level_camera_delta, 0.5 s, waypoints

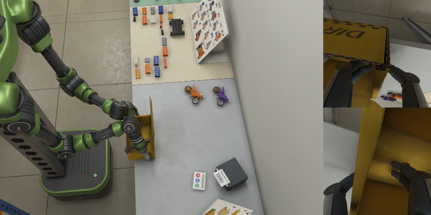R -129 1596 620, 12 99 2, -45 4 89, 63, tips 0 -40 146, 12 40 147, -12 39 147. L -165 1582 799, 39 91 -8, -8 13 99, 15, tips 0 17 144, 12 -16 145, -12 -15 145. Base. Camera 2419, -2 87 49, 100 3 0

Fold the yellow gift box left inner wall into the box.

R499504501499500500504t500500500i500507501m500500500 L497505504498499501485t500478490i500515494m500519493 B500500500
